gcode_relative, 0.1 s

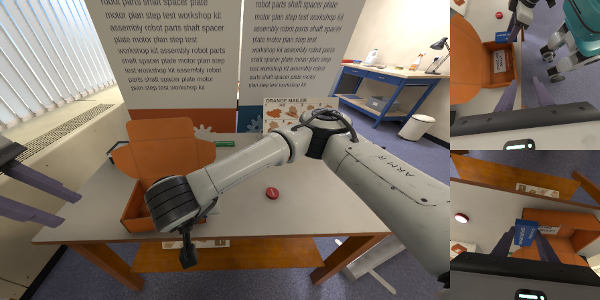R 435 -15 918, 53 -12 -84, 20 98 -1, 55. L 418 256 1035, -6 -50 -87, -99 13 0, 44. Base. Head -15 36. Camera 154 -23 1321, 78 -21 -59, -26 -96 0

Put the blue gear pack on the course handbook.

T1 G91 G1 X13.2 Y19.5 Z0.8 A-0.1 B0.2 C1.0 S45.2
